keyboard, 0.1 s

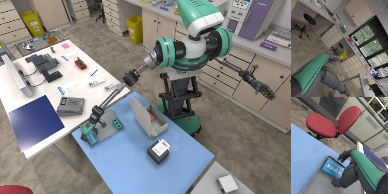R -399 1032 540, -2 100 -2, -78 -3 -63, 64, tips 15 7 125, 24 86 125, 7 86 125, -10 41 66, -22 39 60. L 808 847 747, -19 6 -98, -97 -15 18, 96, tips 15 12 123, 21 -106 124, 4 -106 125, -13 -107 122, -28 -104 102. Base. Camera 1070, -1 75 66, 100 2 0

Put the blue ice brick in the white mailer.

R> f5
